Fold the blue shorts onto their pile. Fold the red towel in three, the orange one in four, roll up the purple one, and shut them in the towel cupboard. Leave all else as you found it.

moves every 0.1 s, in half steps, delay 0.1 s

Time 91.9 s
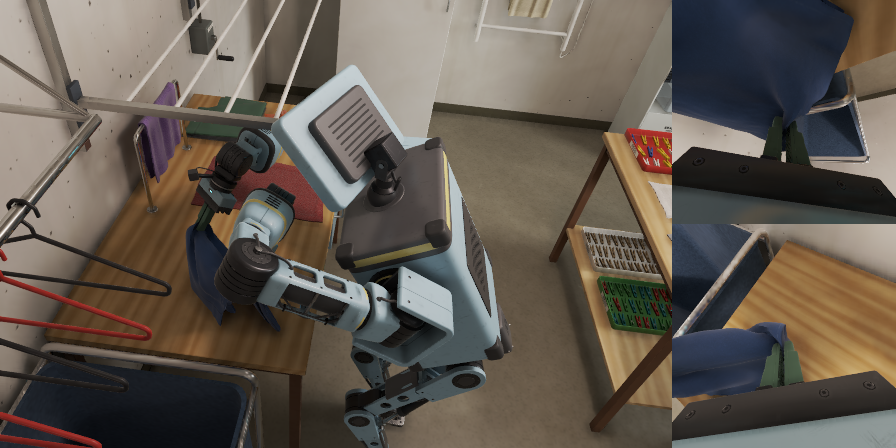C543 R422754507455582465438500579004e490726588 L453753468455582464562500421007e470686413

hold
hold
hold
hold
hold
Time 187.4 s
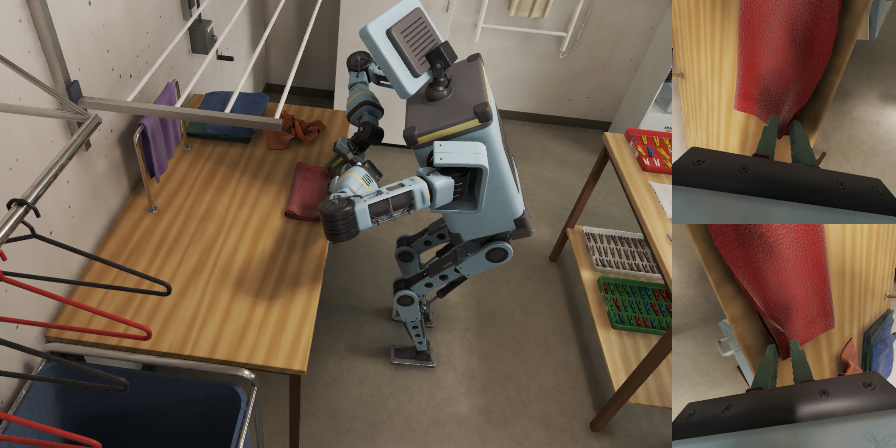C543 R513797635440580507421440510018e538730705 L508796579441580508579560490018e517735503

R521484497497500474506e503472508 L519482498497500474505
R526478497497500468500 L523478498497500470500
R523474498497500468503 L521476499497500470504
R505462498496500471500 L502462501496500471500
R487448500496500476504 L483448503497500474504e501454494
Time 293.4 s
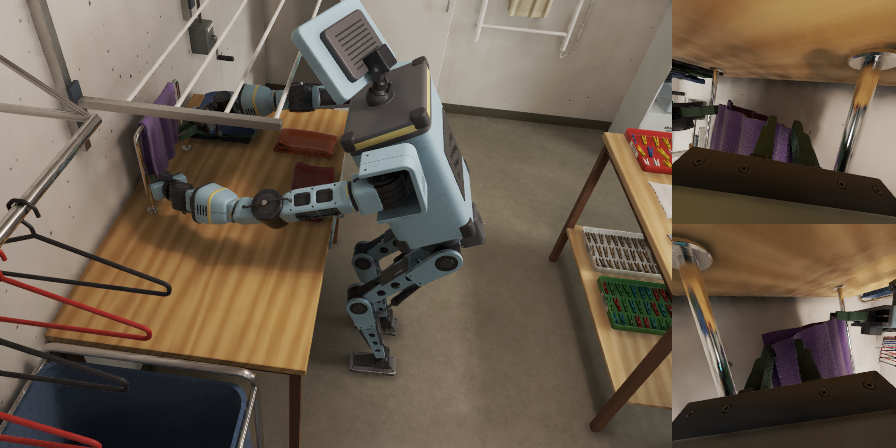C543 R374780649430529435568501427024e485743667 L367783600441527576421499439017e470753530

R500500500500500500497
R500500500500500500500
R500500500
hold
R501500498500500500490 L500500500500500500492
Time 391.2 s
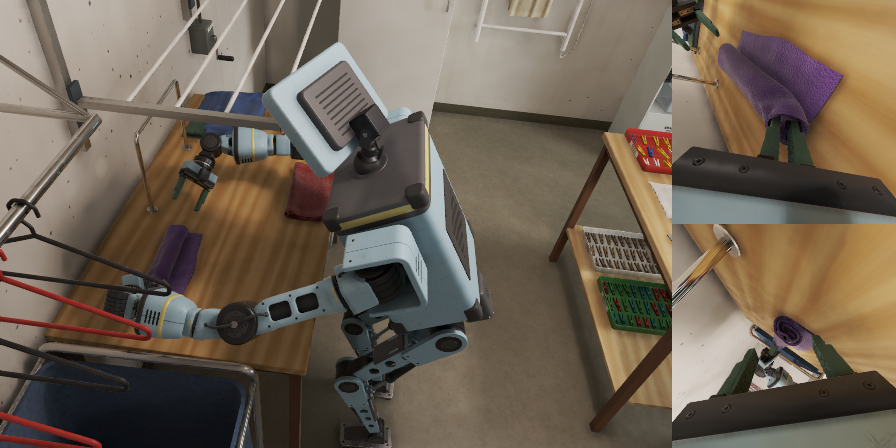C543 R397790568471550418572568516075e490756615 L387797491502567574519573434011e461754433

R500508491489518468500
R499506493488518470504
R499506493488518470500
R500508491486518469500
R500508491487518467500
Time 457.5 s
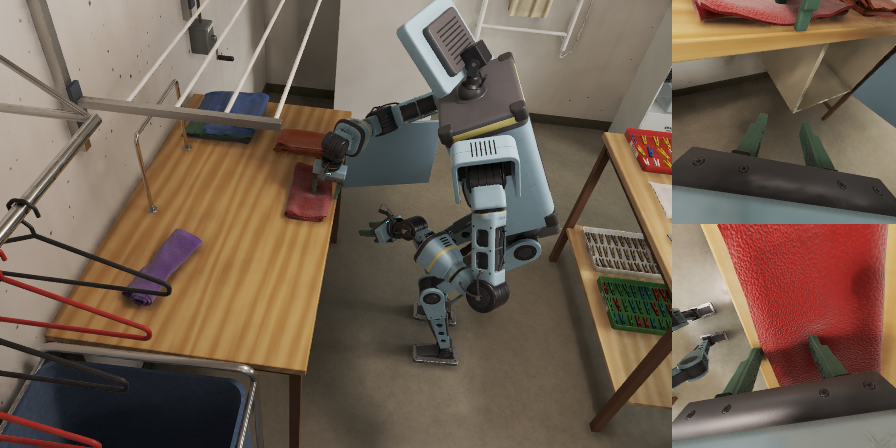C543 R509803605488599501401488512066e559762667 L545817582439557555567500574046e627790492

R495506502502500501490
R495504502502500501500
R495504502501500503492
R493506501
R495506502499500502496
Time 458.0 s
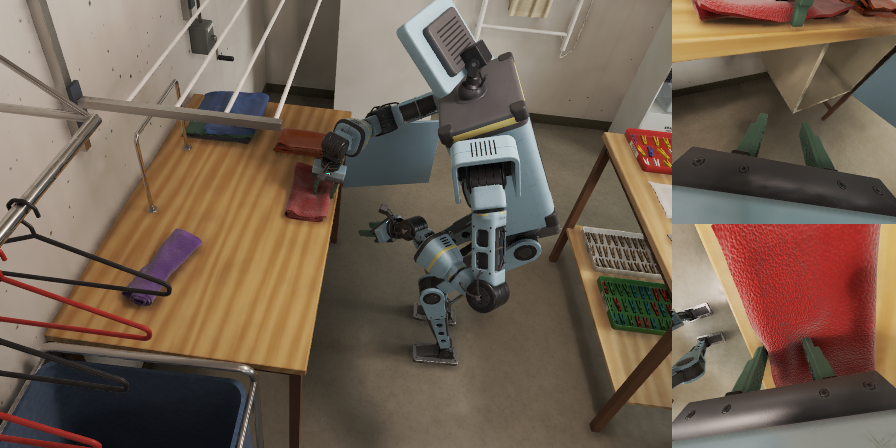C543 R507803606486599502402486512048e559761667 L545817582439557555567500574046e627790492

R493504501501500503500
R495506502501500503494
R493506501500500504500
R495506502500500504494
R492506503500500504500
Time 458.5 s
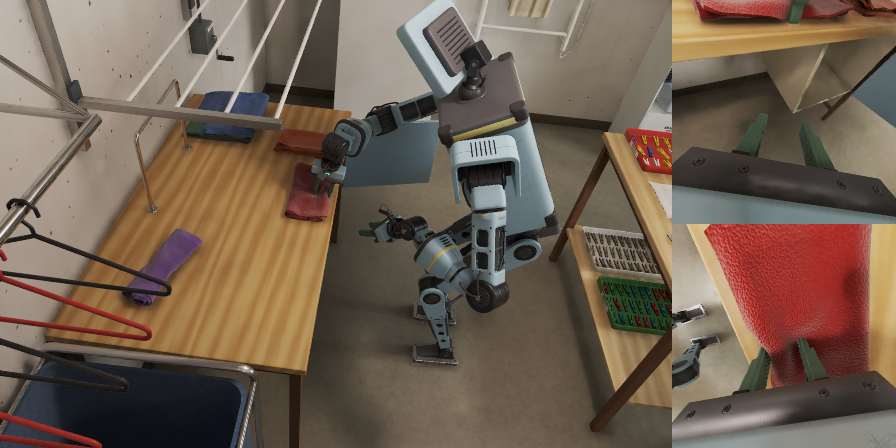C543 R506803606482598502402482512039e559761667 L545817582439557555567500574046e627790492

R495506502502500505495
R493506501501500507500
R493506501500500509494
R492506503501500507500
R495506502
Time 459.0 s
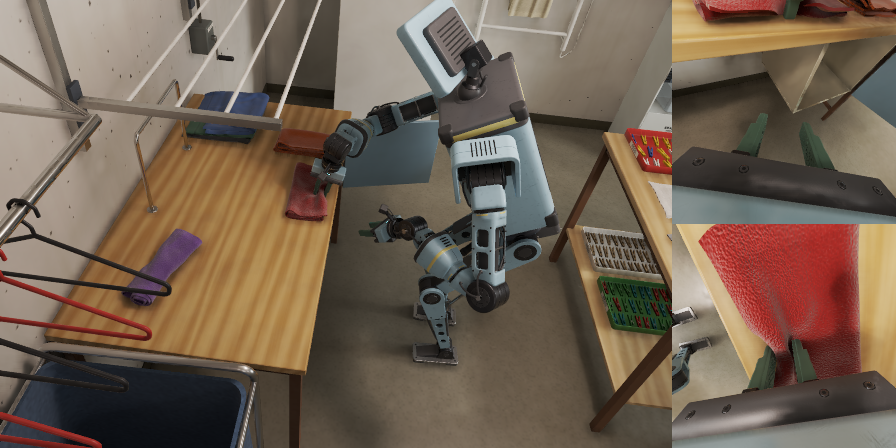C543 R504803606475597503404475512023e559762668 L545817582439557555567500574046e627790492

R495506502
hold
hold
hold
R495506502500500500494
R492504503500502500490
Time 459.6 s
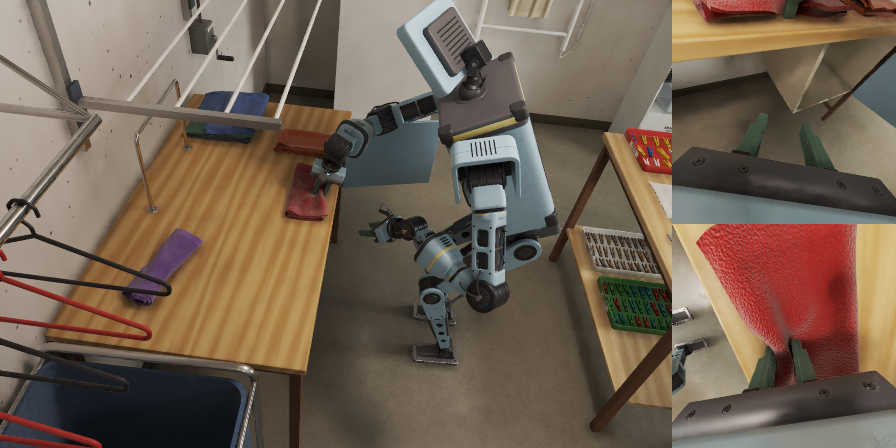C543 R504803606474597503404474511023e559762668 L545817582439557555567500574046e627790492

R492504503
R495506502500500500500
hold
R496506503500500500492
hold
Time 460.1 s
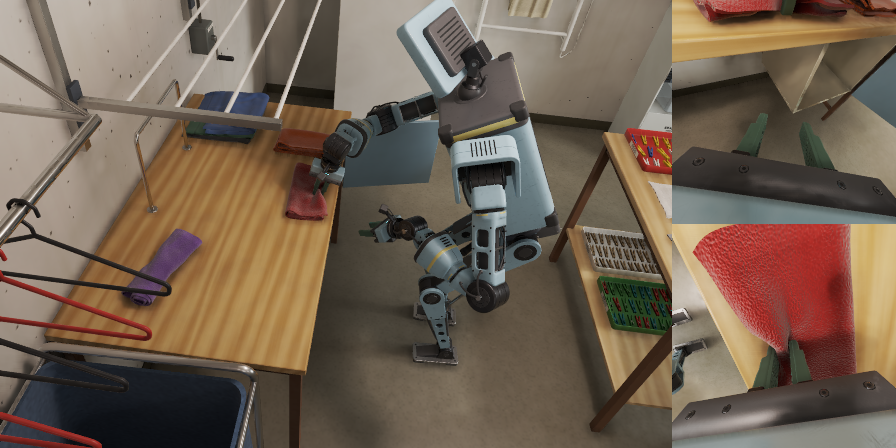C543 R503803606473596503404473511013e559761668 L545817582439557555567500574046e627790492

hold
hold
R499508502501500498494
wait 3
R499496502501502503500
R496484503500502504500
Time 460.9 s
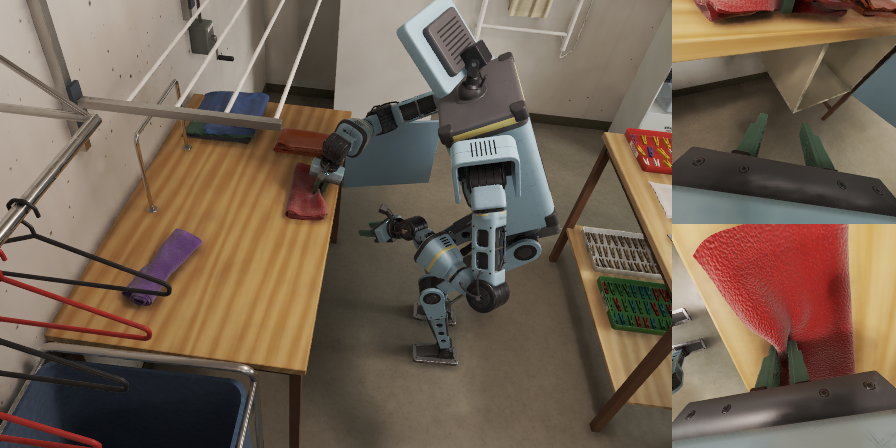C543 R502803606473596503404473511012e559761668 L545817582439557555567500574046e627790492

R494478504500500504494
R493472501501500507495
R494470499501500507495
R494474499501500507500
R495484502
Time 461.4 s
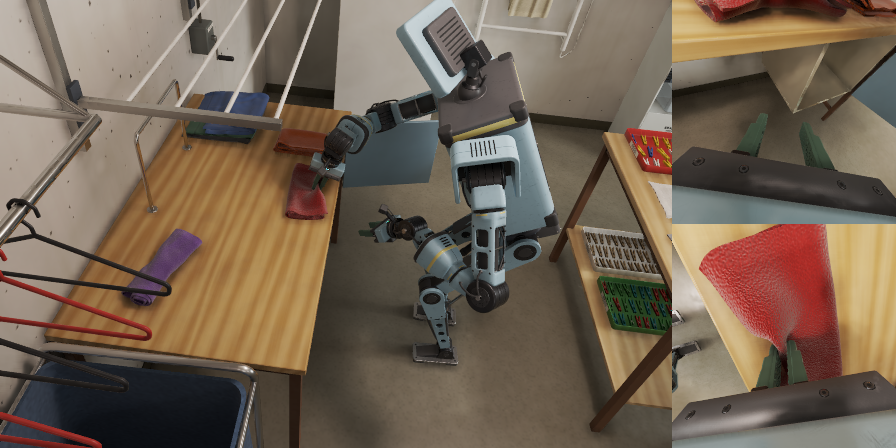C543 R501797606468595504406468512010e558759669 L545817582439557555567500574046e627790492

hold
hold
hold
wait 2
R492482498500500509500
R485464499501500516500
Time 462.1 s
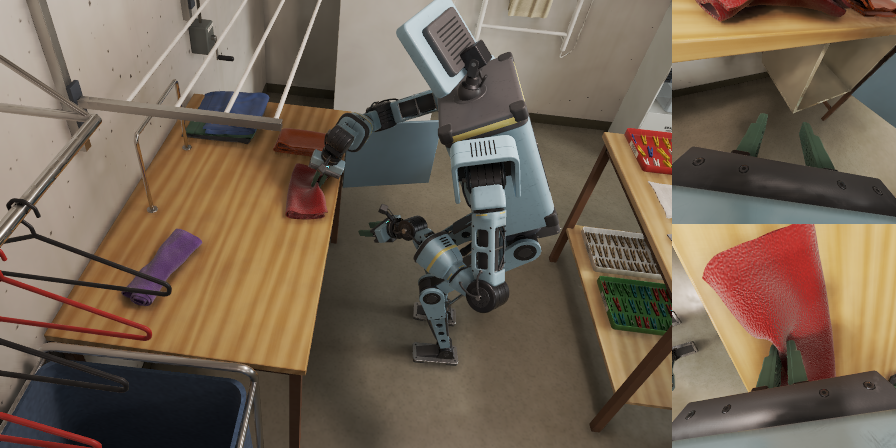C543 R500794607466594504407466512010e558758669 L545817582439557555567500574046e627790492

R481458502502500519500
R479458501503500521500
R479458501503500521500
R482456500502500519500
R490456502502500519500e493480510
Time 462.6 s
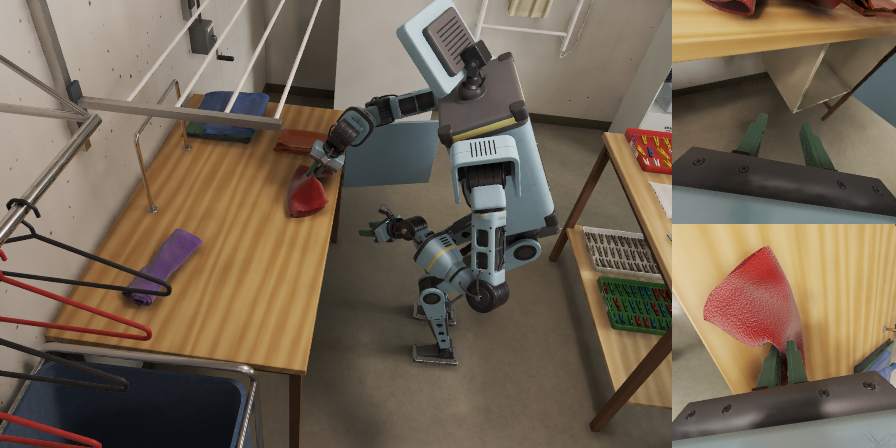C543 R495783607450586506414449510010e556755670 L545817582439557555567500574046e627790492

R498458504502500519500e494482513
R502458505502500519500
R505458504502500519500
R505456504502500519500
R503456504502502519500
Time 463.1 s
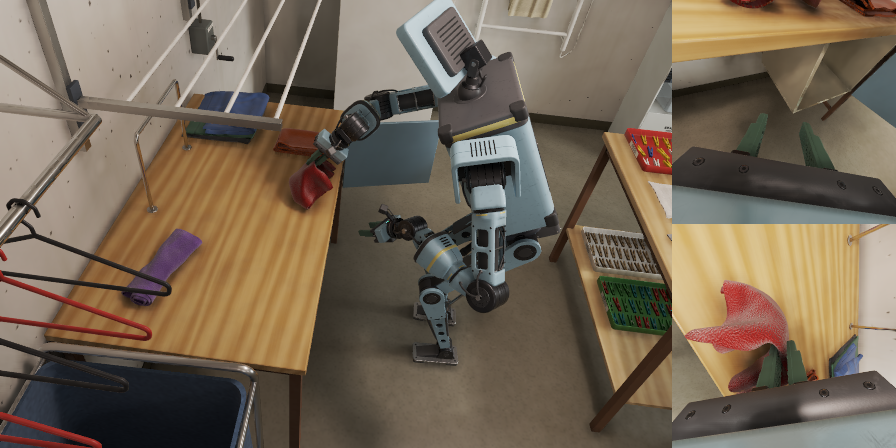C543 R495771608436576508424435509010e555750673 L545817582439557555567500574046e627790492

R503456504502502519500
R503460504502500519500
R503476504503500512500
R502492501
hold
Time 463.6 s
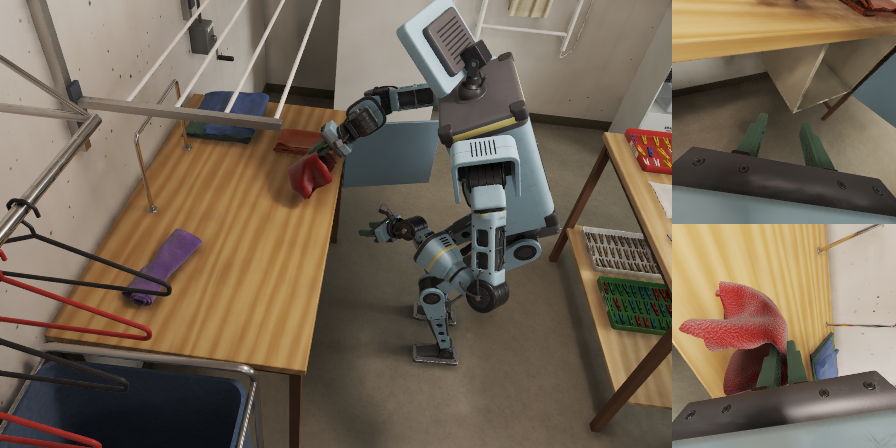C543 R496762609426567509434425508010e554747675 L545817582439557555567500574046e627790492

hold
hold
hold
hold
hold
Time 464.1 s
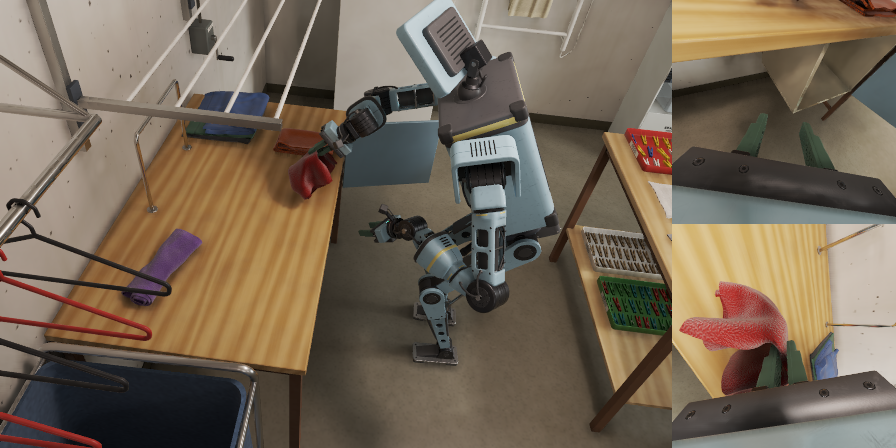C543 R496762609426567510434425508010e554747675 L545817582439557555567500574046e627790492

hold
hold
hold
hold
hold
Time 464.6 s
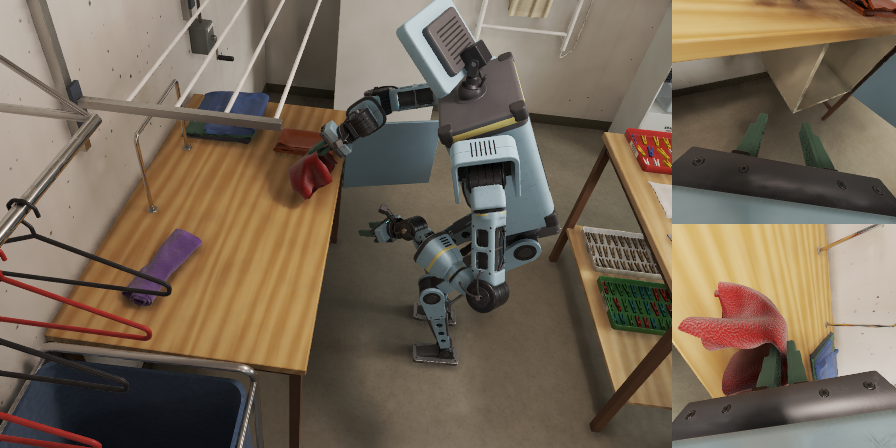C543 R496762608426567510434426508010e554747675 L545817582439557555567500574046e627790492

hold
hold
hold
hold
hold
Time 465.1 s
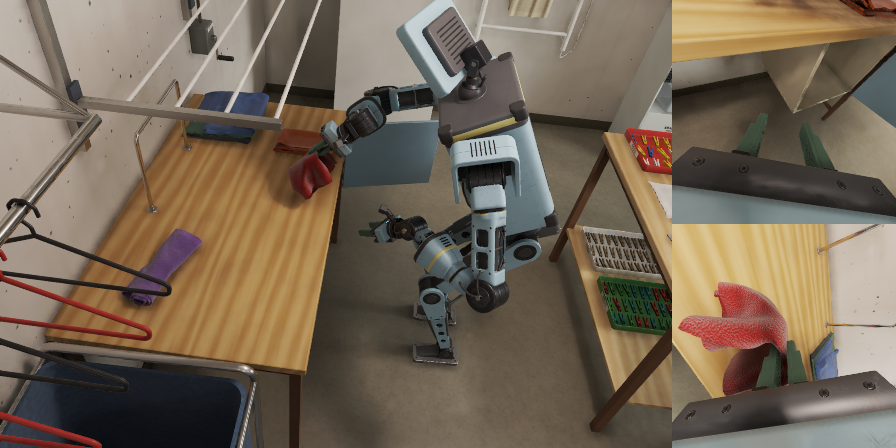C543 R496762608426567510434426508010e554747675 L545817582439557555567500574046e627790492

hold
hold
hold
hold
hold
hold
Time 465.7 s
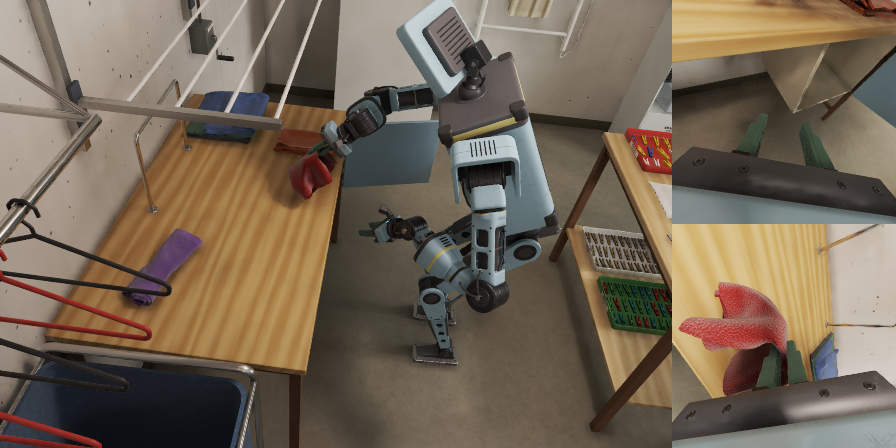C543 R496762608426567510434426508010e554747675 L545817582439557555567500574046e627790492

hold
R523490517498498490500
R548480534496498480500e502490529
R558476541496500476500e498472541
R558476541499500475500e497456543
R558476541499500473500e499448548
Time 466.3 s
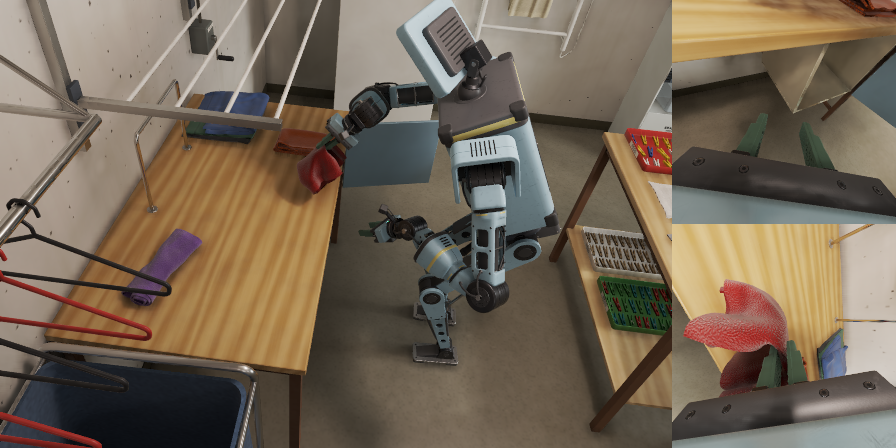C543 R504759614434575507426434509010e554745681 L545817582439557555567500574046e627790492

R558478541497500474500e503446550
R559492539499500479500e507452552
R558504536498500486500e511458552
R556512535499500488500e516460552
R556512535499500488500e518458551
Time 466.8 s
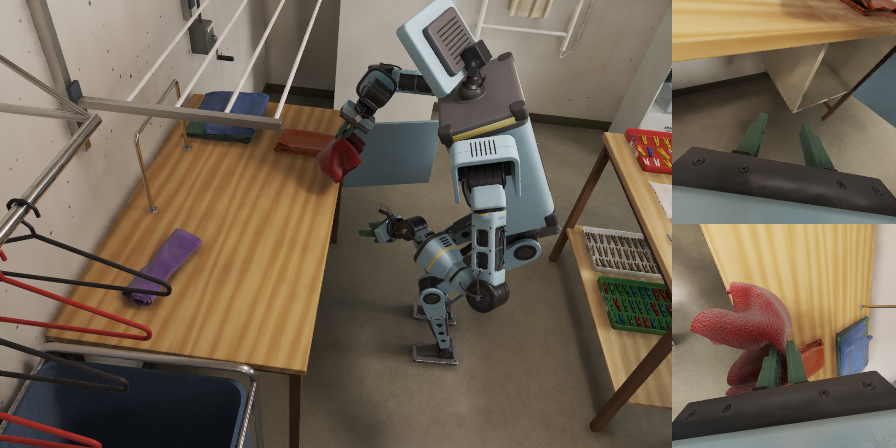C543 R519756624449586506415449510010e556732694 L545817582439557555567500574046e627790492

R555512533499500488500e520456551
R557512534499500488500e522456543
R556510535500500491500e525454545
R552514535500500491500e527458541
R535532534500500496500e525488536
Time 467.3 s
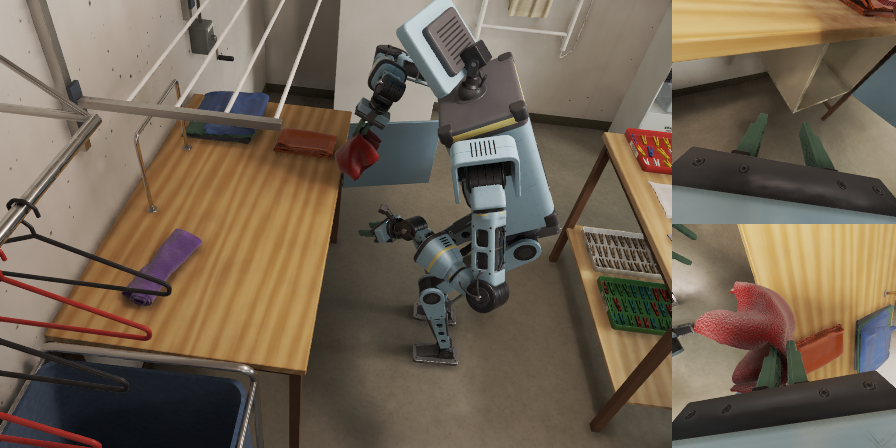C543 R535759634457590505411456511010e562720708 L545817582439557555567500574046e627790492

R515550534500500500500e524520538
R504560533500500504500e523534531
R503560532
R504558533500500504500
R504560533501500507500
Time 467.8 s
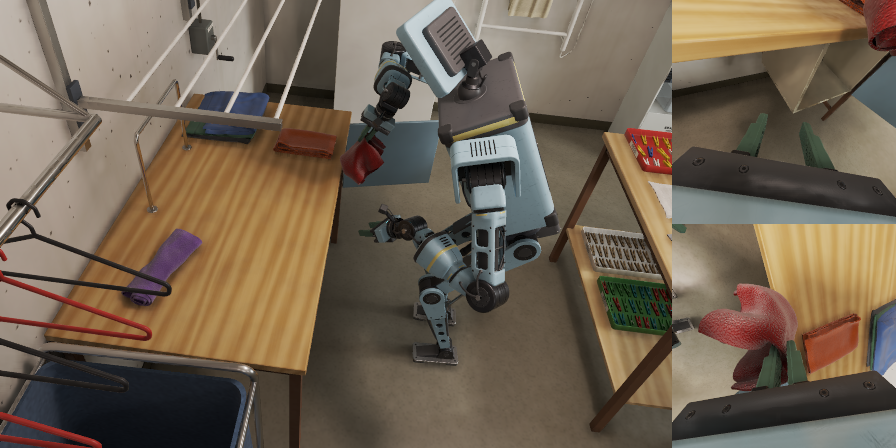C543 R540771643456590505411456511010e568724717 L545817582439557555567500574046e627790492

R504560533501500507500
R504558533502500505500
R504558533502500505500
R503558535499500506500
R503558535499500506500
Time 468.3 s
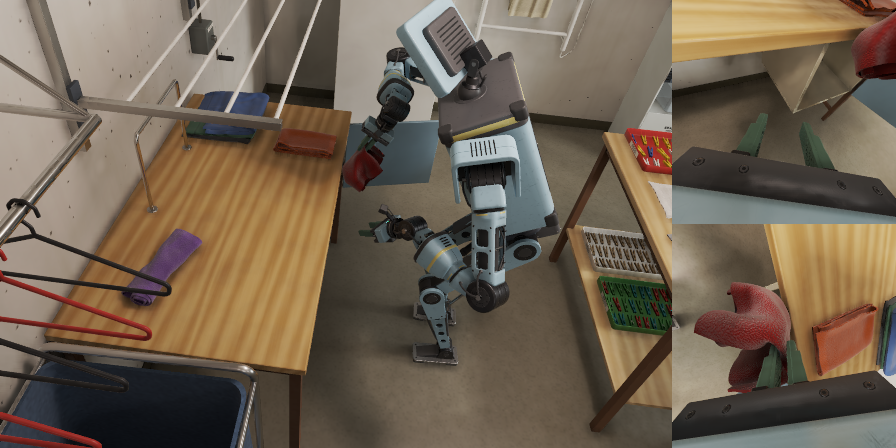C543 R541788652451587506413451510010e577734725 L545817582439557555567500574046e627790492

R503554530501500507500
R502534519
hold
hold
hold
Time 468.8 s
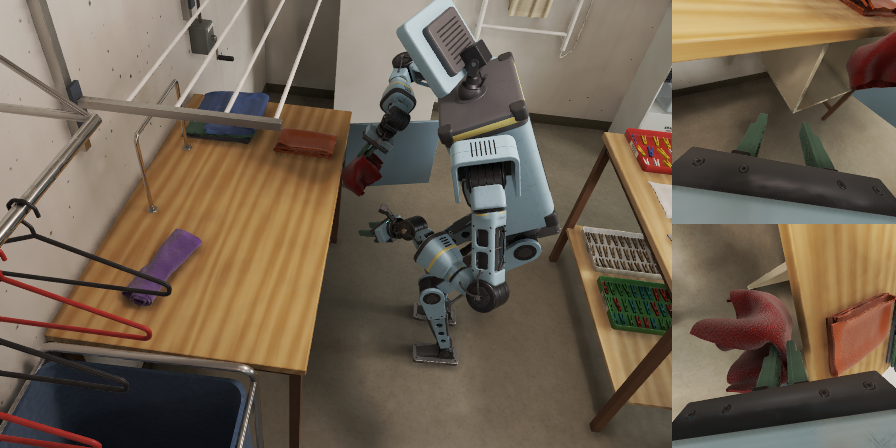C543 R542799658448585506415448510010e584740730 L545817582439557555567500574046e627790492

hold
hold
R498524508502500510500
R498550519502502519500
R499560522502502523500
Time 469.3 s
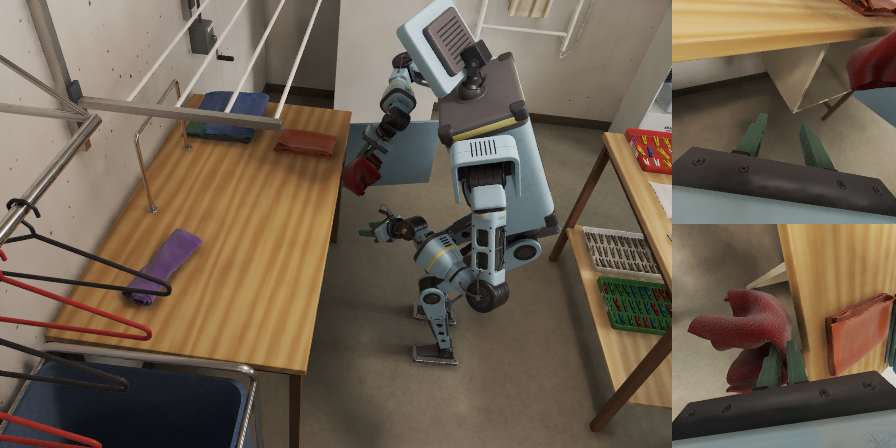C543 R542800658446584506417446510010e585741730 L545817582439557555567500574046e627790492

R500556520502500523500
R499556522502500523500
R499558522502500523500
R499558522502500523500
R498556519502500523500e518534495
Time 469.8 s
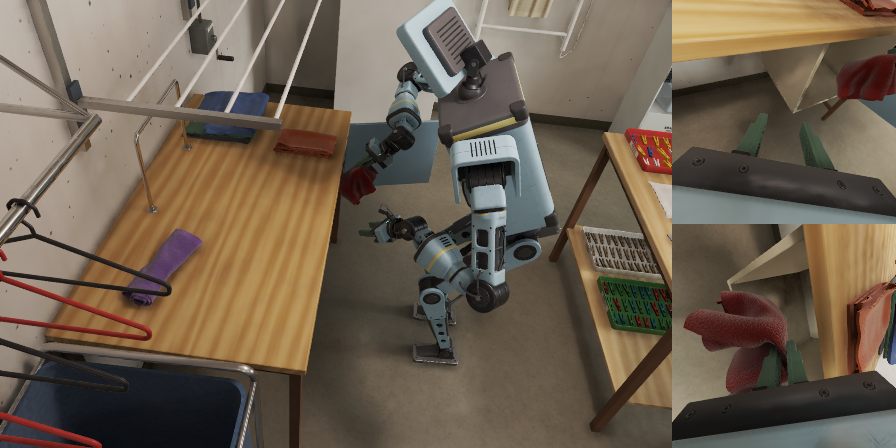C543 R542816664430571508430429509010e593752732 L545817582439557555567500574046e627790492

R497556521504500524500e514532493
R499554522504500524500
R500554520502500523500
R500552518501500521500
R501532512503500512500
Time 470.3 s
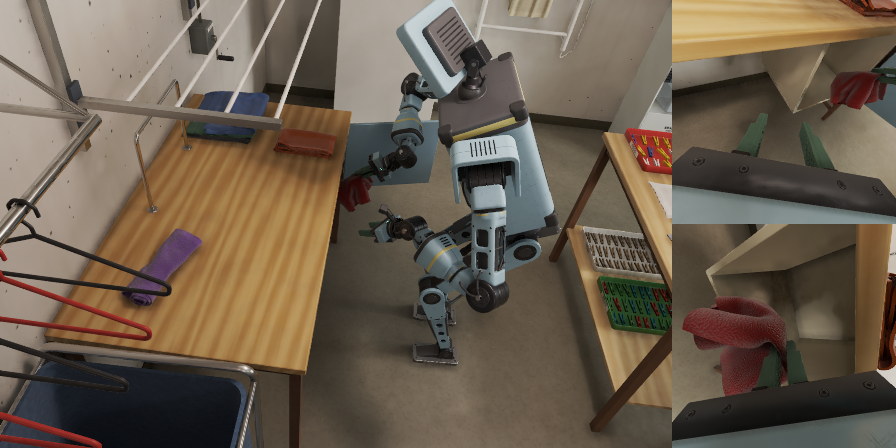C543 R542832670417555510446416507010e598762730 L545817582439557555567500574046e627790492

hold
hold
hold
R499498502499500502500
hold
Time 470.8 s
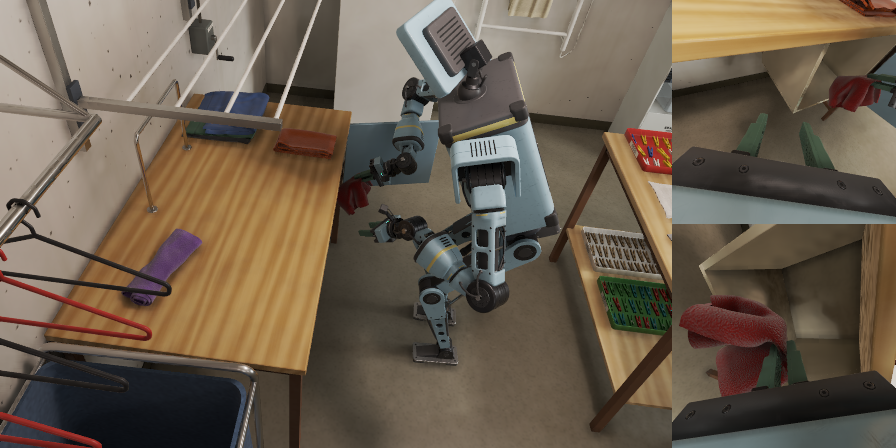C543 R542836671414550511450413506010e599765729 L545817582439557555567500574046e627790492

R500500500
hold
hold
hold
hold
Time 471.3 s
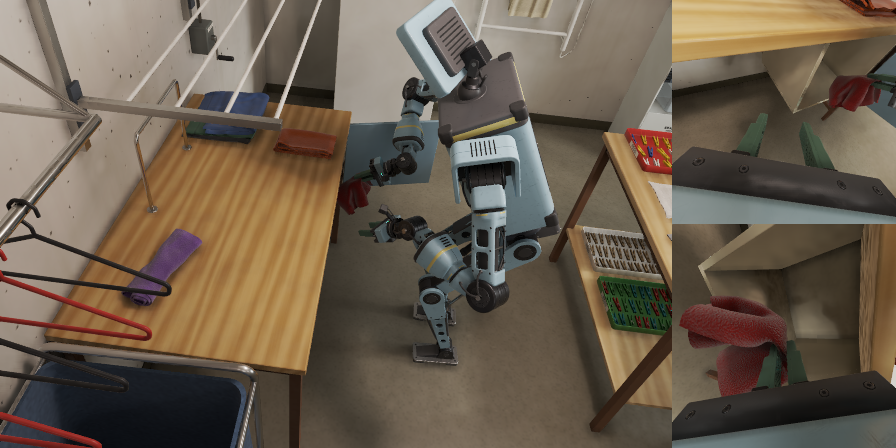C543 R542836671414550510451413506010e599765729 L545817582439557555567500574046e627790492

hold
hold
hold
hold
hold
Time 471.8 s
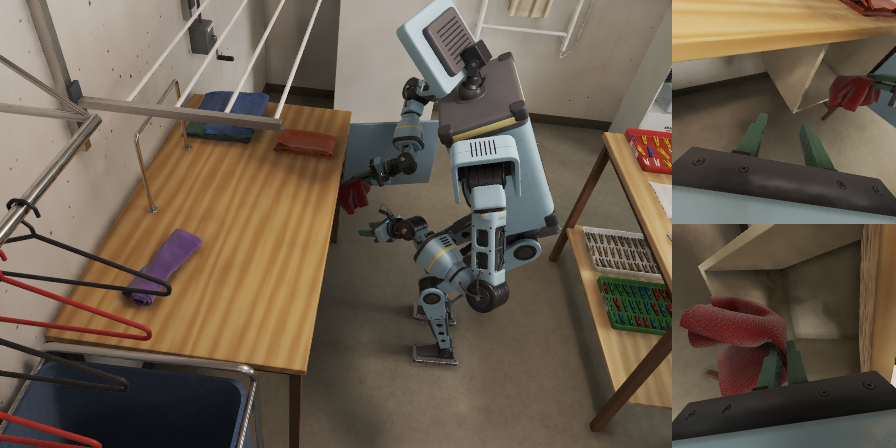C543 R542836671414550510451413506010e599765729 L545817582439557555567500574046e627790492

hold
hold
hold
hold
hold
hold
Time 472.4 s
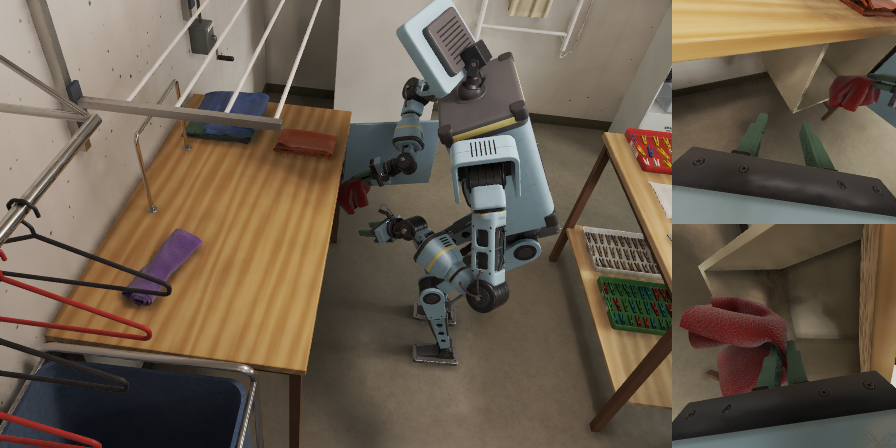C543 R542836671414550510451413506010e599765729 L545817582439557555567500574046e627790492

hold
hold
hold
hold
hold
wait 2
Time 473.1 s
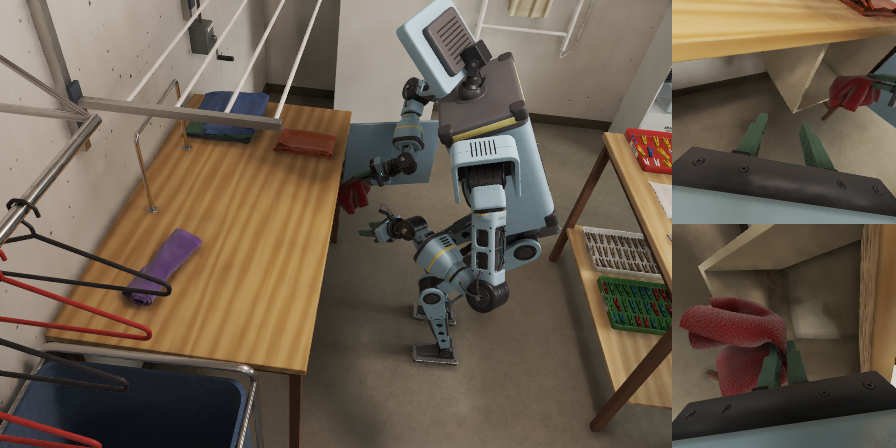C543 R542836671414550510451413506010e599765729 L545817582439557555567500574046e627790492

hold
Re511506501
Re531518504
R500500500e546526506
R500500500e549528503
Re550526502
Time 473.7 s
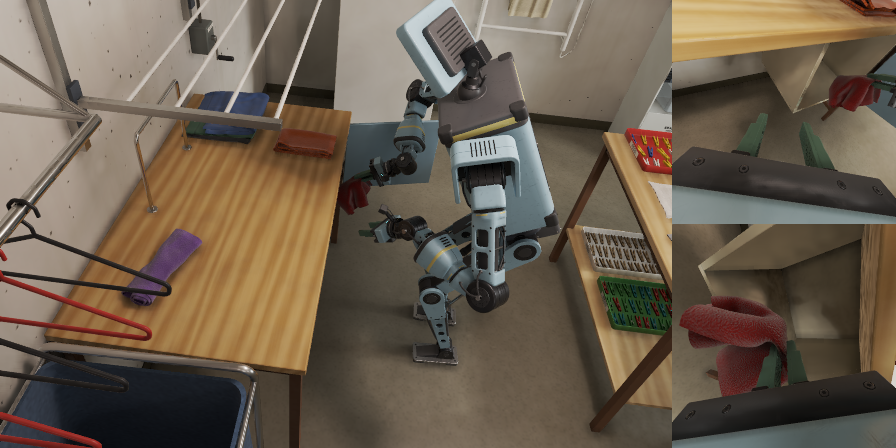C543 R542836671414550510450413506010e605768729 L545817582439557555567500574046e627790492

Re549526499
Re548526496
Re548526492
Re549524490
Re548526487
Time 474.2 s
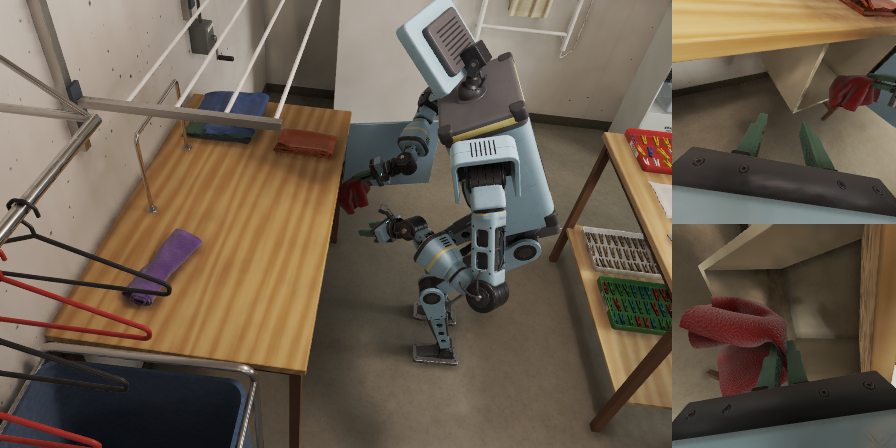C543 R542836671414550511451413506010e618775729 L545817582439557555567500574046e627790492

Re547526485
Re548526483
Re550526479
Re550528475
R500500500e550526473
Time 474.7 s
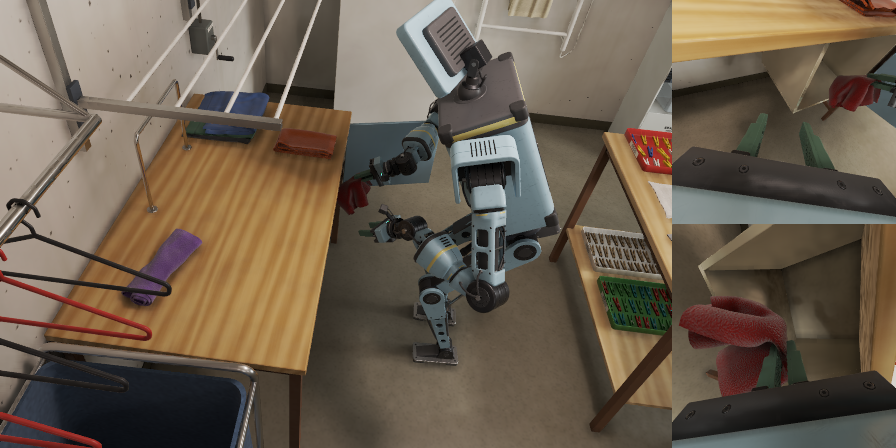C543 R542836671414550511451413506010e631781724 L545817582439557555567500574046e627790492

Re550526468
Re550526464
Re550528459
Re550528455
Re548526450
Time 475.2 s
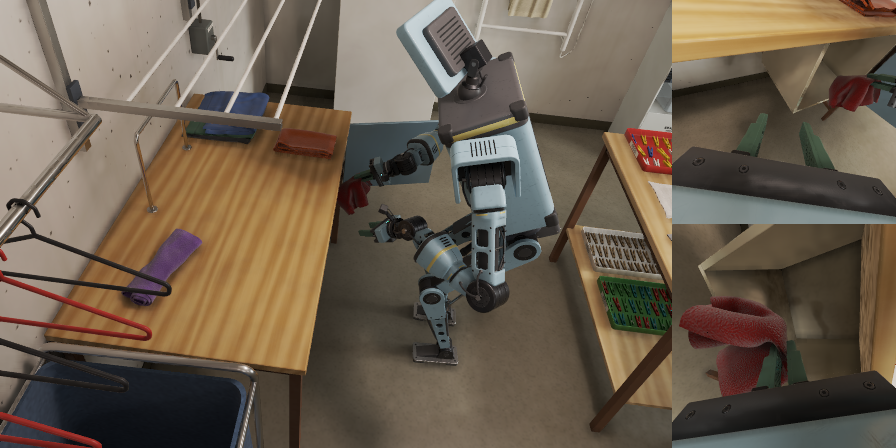C543 R542836671414550511451413506010e644789715 L545817582439557555567500574046e627790492

Re547524447
R501500498e544522444
Re542522440
Re537518440
R502500501e523510460
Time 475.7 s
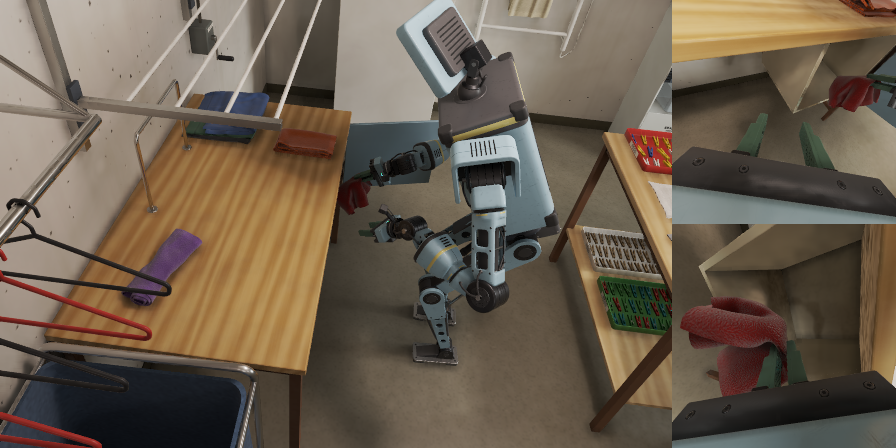C543 R542836671414550511451413506010e655795701 L545817582439557555567500574046e627790492

Re509504485
hold
R498498499
hold
hold
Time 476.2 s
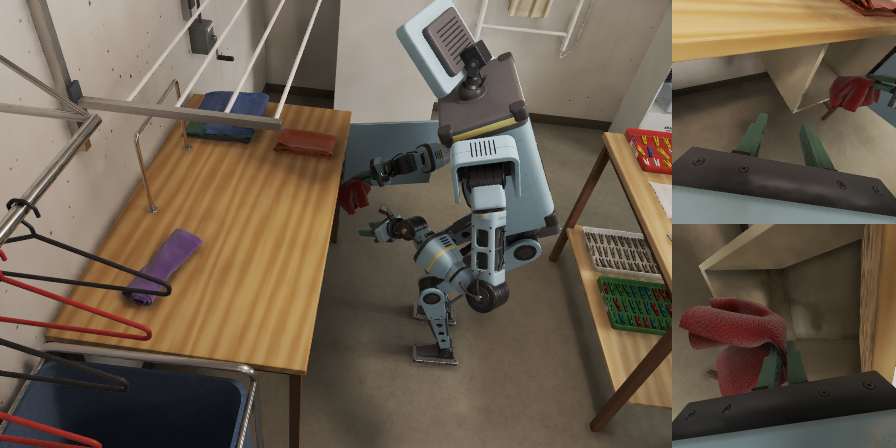C543 R542836671414549511451413506010e658796696 L545817582439557555567500574046e627791492

hold
hold
hold
hold
hold
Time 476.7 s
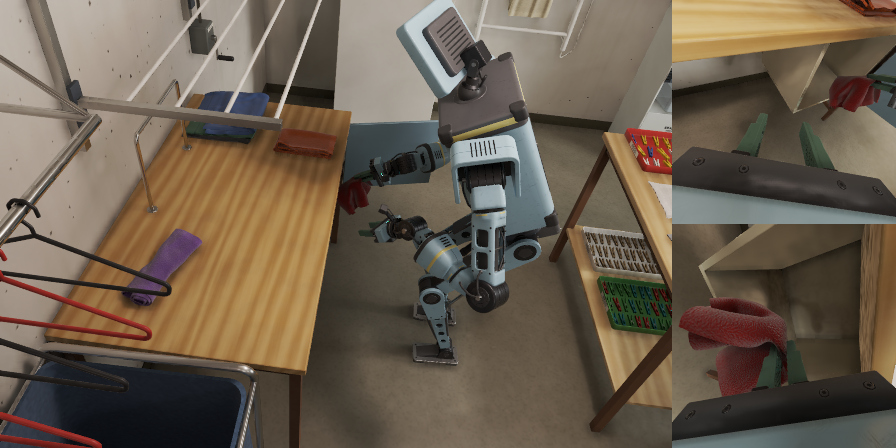C543 R542836671414549511451413506010e658796696 L545817582439557555567500574046e627790492

hold
hold
hold
hold
hold
